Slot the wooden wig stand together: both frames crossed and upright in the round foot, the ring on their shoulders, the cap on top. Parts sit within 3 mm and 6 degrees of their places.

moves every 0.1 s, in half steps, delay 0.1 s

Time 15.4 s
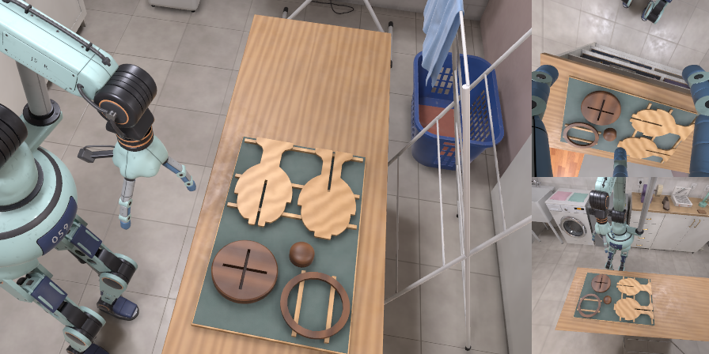C554 R457705392501600500538500593142t500418647i571541647m429541647e378617420

hold
R500492500
R502478499e500480500
R502464499499500498500e502460499
R505462498e502450499
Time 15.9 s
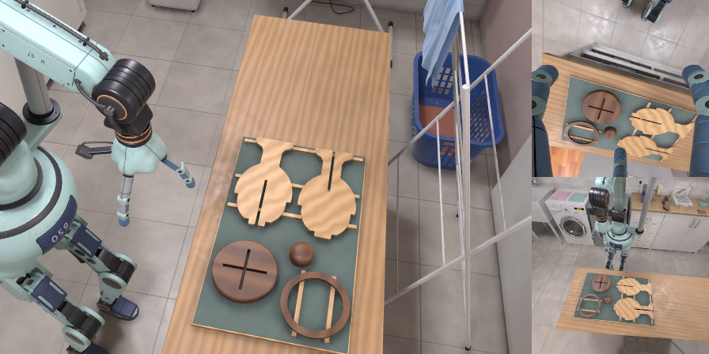C554 R457700392502600500538500593142t500418647i571541647m429541647e378612421

R502476499e504462498
R496492502501500502500e504482498
hold
hold
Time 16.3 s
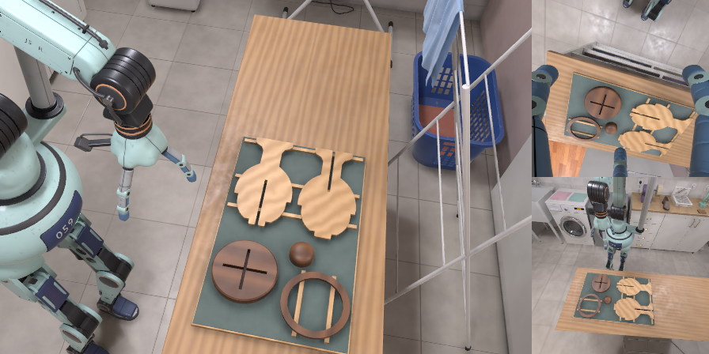C554 R457698392501600500538500593142t500418647i571541647m429541647e379607420

R498498501
hold
hold
B501502500
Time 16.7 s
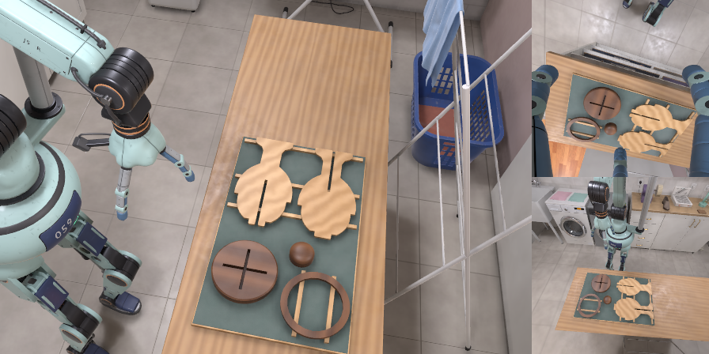C554 R457697392501600500538500593142t500418647i571541647m429541647e378607420

B503507500
B505513500
B507518500
B508523500
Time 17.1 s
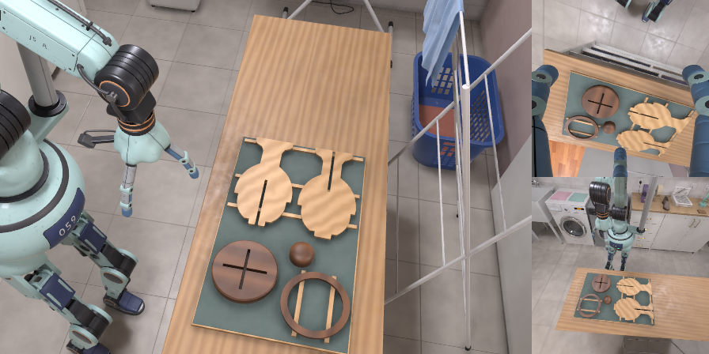C554 R460697396501600500538499593142t500418647i571541647m429541647e382607424

B510527500
B511530501
B512532501
B513534500
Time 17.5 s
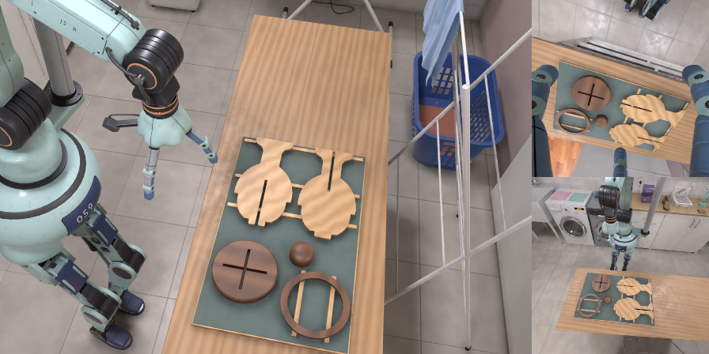C554 R470697407501600500537500593142t500418647i571541647m429541647e391607435

B513536500
B513535500
B513535500
B512534500
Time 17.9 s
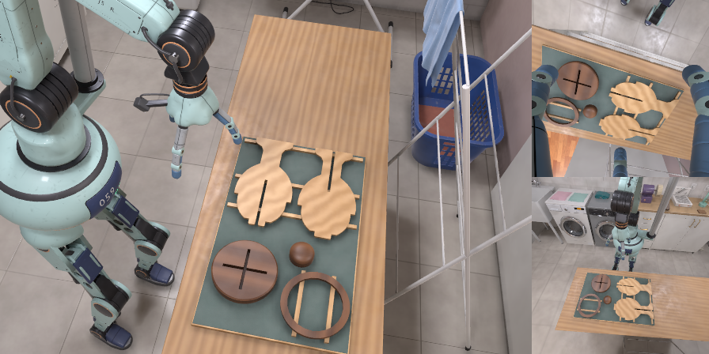C554 R481697419501600500537500593142t500418647i571541647m429541647e402607447

B511531501
B510527501
B509523500
B507519500
